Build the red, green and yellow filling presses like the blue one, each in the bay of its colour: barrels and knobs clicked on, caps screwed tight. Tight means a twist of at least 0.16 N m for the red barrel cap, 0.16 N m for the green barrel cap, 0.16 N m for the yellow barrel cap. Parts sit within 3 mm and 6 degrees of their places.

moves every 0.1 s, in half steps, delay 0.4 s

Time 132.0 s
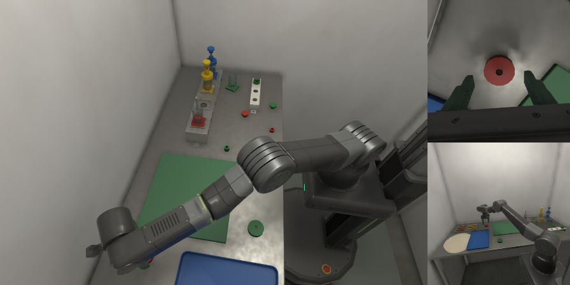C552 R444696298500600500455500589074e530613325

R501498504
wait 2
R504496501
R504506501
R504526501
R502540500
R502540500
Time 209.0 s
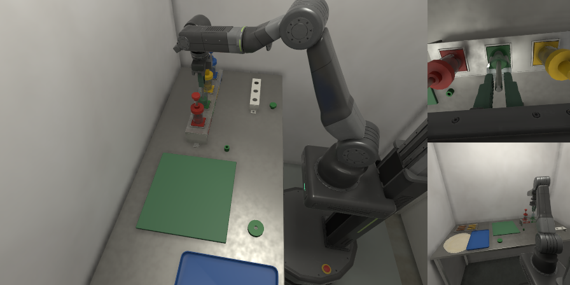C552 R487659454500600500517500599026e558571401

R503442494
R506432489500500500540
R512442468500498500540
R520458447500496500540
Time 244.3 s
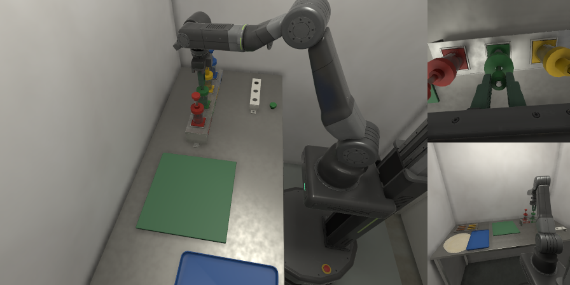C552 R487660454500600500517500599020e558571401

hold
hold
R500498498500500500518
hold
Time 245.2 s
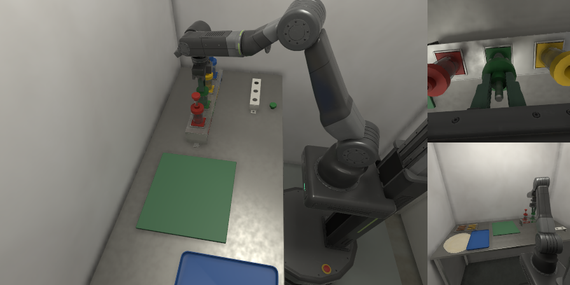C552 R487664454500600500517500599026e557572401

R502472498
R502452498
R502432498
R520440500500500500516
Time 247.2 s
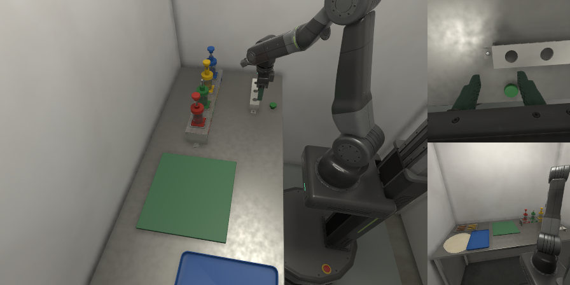C552 R557686464499600500515501599054e586560408

hold
hold
hold
hold
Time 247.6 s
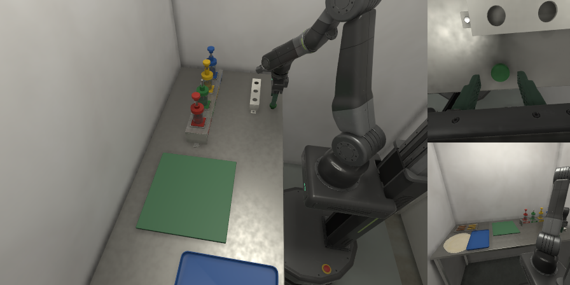C552 R570693466500600500515500599054e588561413

R500510498
R500524498
R500536498
R500538498
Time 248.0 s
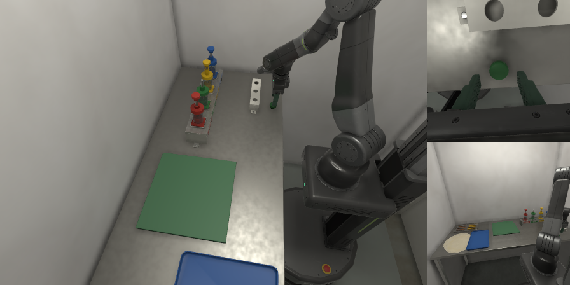C552 R571693466500600500515500599054e588561413

R500534498
R500524498
R500512498
hold
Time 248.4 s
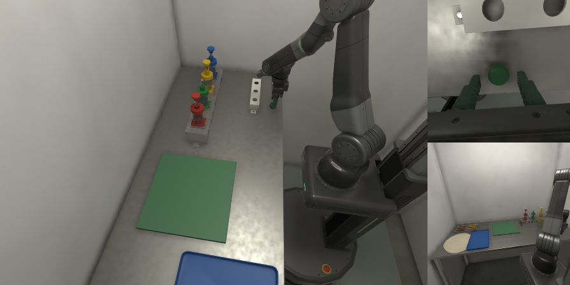C552 R571700466500600500515500599054e585564418

R502500498
R503500496500498500460
R501498496500498500460
R500498498500500500460
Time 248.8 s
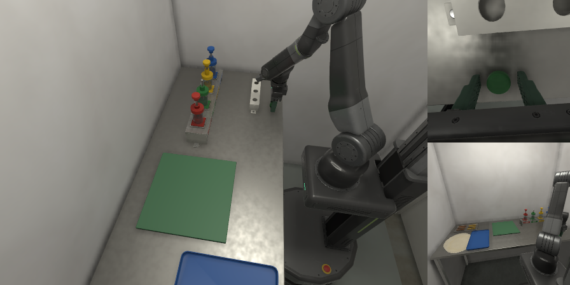C552 R570704466500600500515500599054e583566420

hold
R500500498500500500460
hold
hold
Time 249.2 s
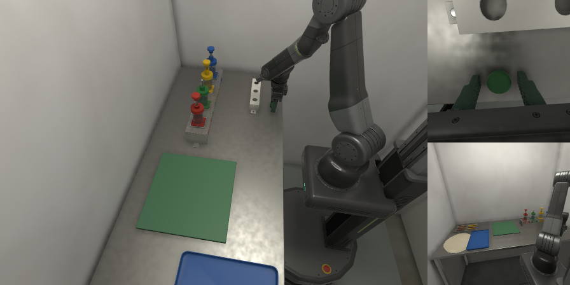C552 R571704466500600500515500599040e583566420

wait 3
R500482498
R500464498
R498442498
R493428497
R467422494
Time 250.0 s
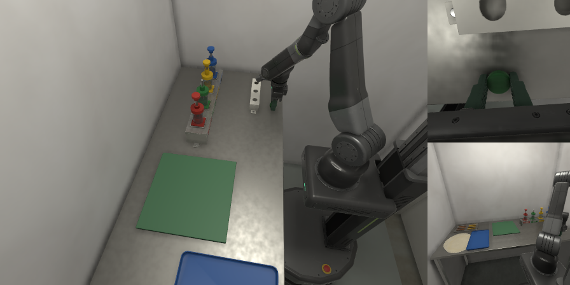C552 R571703466500600500515500599031e584565419

R437426490
R409432485
R395436483
R388440481500502502500
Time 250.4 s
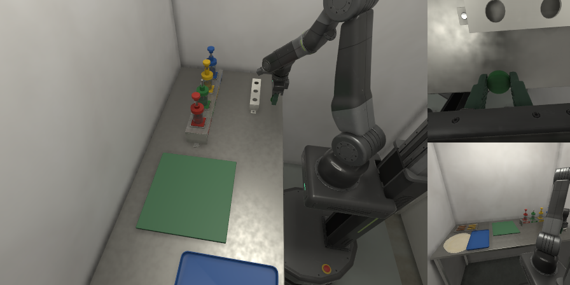C552 R569691466500600500515500599031e589559410

R388440481
R388440481
R390442481500500500500
R390442481
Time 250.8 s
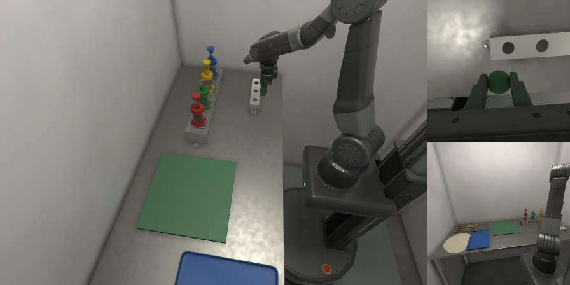C552 R549676463500600500515500599031e585558402

R388440481500502500500
R388440481
R391442482
R401448484500500502500
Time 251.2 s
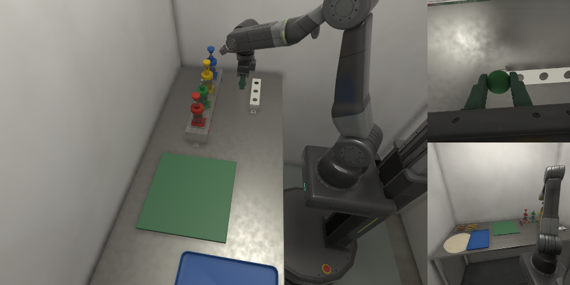C552 R524663459500600500515500599031e578560399

R413454486
R437466490
R461478493
R485488495
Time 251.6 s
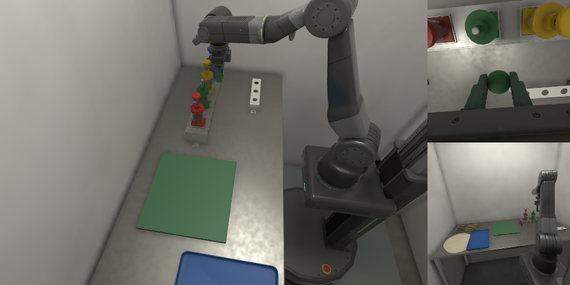C552 R500651455501600500516500599031e566565399

hold
hold
hold
R502516498
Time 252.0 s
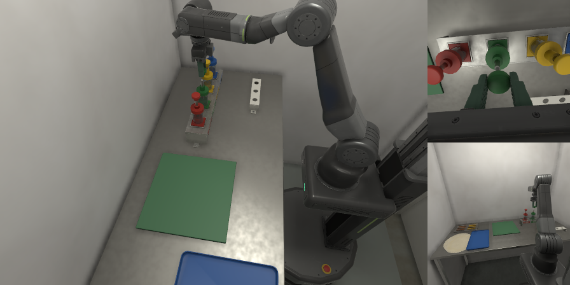C552 R487644454500600500516500599031e561569399

R502532498
R502530498
R502518498
R502514498
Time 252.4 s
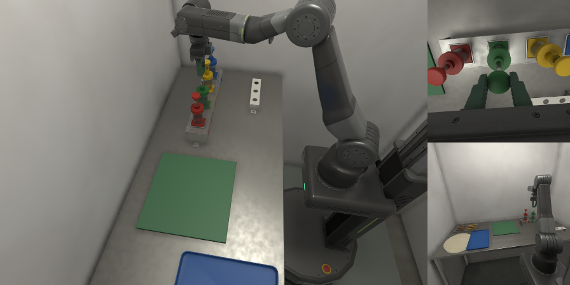C552 R487645454500600500516500599031e561569399

R502516498
R500518498
R500520498
R502522498
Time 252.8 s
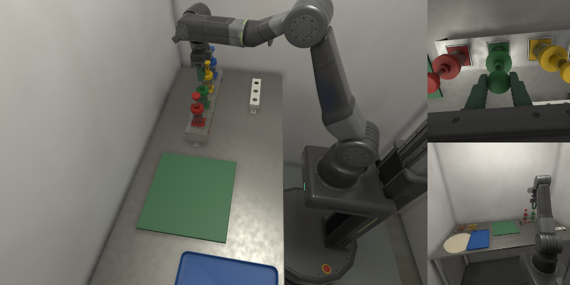C552 R487651454500600500516500599031e560570400

R502530498
R500530498
hold
R500522498
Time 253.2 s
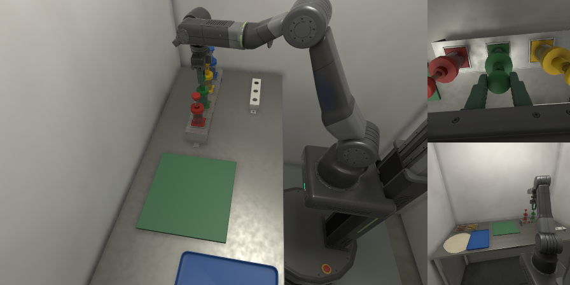C552 R487653454500600500516500599031e559570400

R500514498
R500504498
R502498498
R502496498
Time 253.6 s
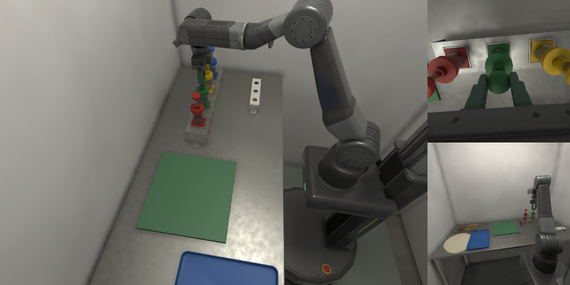C552 R487654454499600500516500599031e559570400

hold
hold
hold
hold
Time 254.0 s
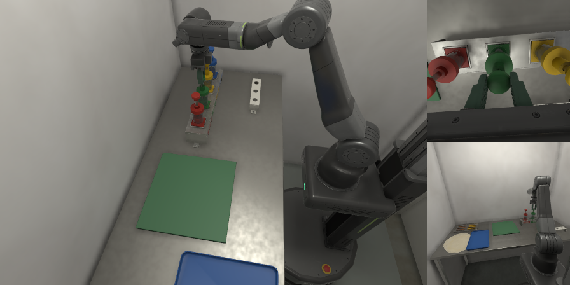C552 R487653454500600500516500599031e559570400

R502496498
hold
hold
hold
R502498498500500500519
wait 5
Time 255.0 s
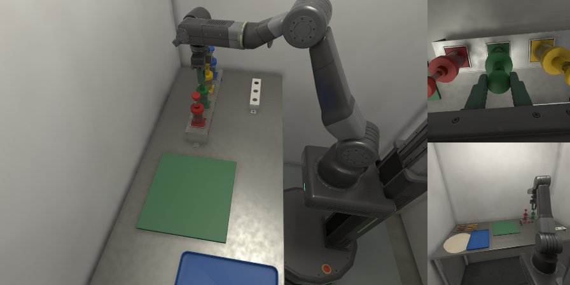C552 R487653454500600500516500599031e559570400

R511496496
R525490495
R550480491500500500530
R576470486
R599462482
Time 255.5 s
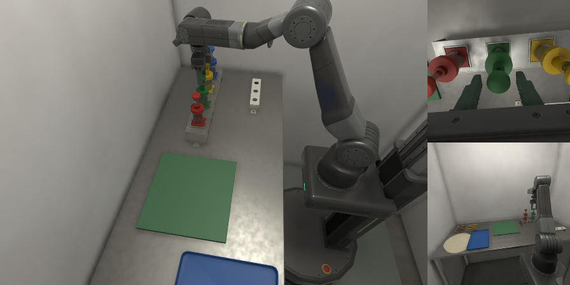C552 R488653454500600500516500599050e560570400

R614458478
R614458478
R605460481
R584468485
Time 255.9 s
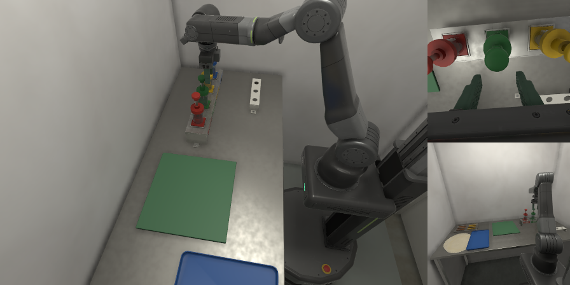C552 R500648452500600500516500599050e572561396

R559478489
R534488492
R515494497
hold
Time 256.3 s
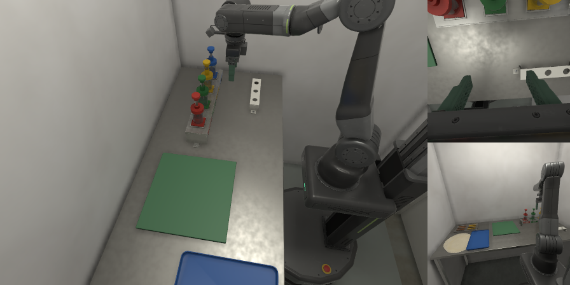C552 R525639447500600500516500599080e591553388

hold
hold
hold
hold
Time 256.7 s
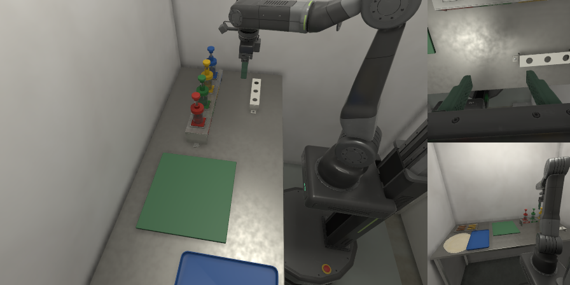C552 R530638447500600500516500599080e594552386

R500500498
hold
hold
hold
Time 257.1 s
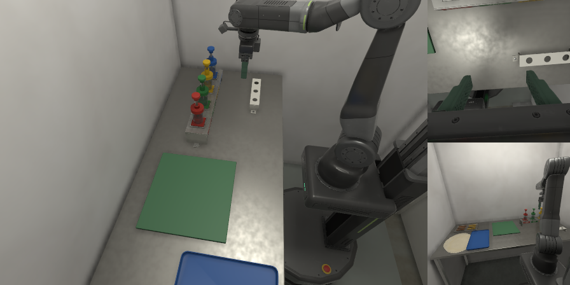C552 R529638447500600500516500599080e594552386

hold
hold
hold
hold
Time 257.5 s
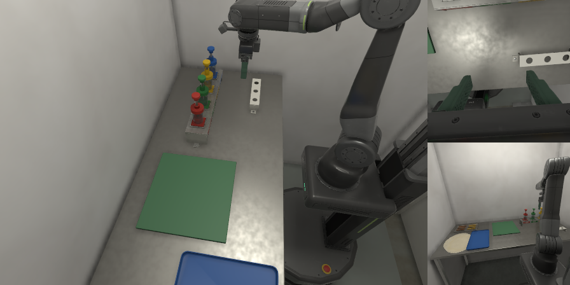C552 R529638447500600500516500599080e594552386

done
